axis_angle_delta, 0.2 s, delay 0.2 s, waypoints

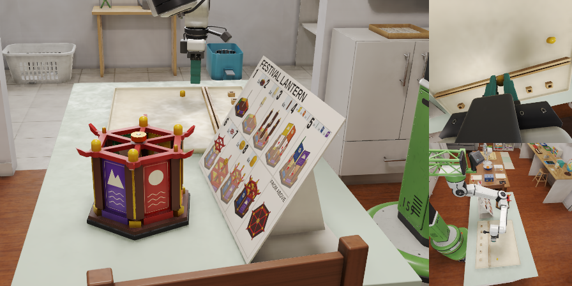R 587 -291 111, 1 -1 -100, -15 -99 0, 17. Base. Camera 773 1231 557, -15 -91 -39, -99 15 2

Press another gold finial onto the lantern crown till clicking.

position: 1.5 9.9 2.0; rotation: 0.68 0.33 -0.65 0.6; gripper: 0.0
base: 0.0 -0.1 0.0
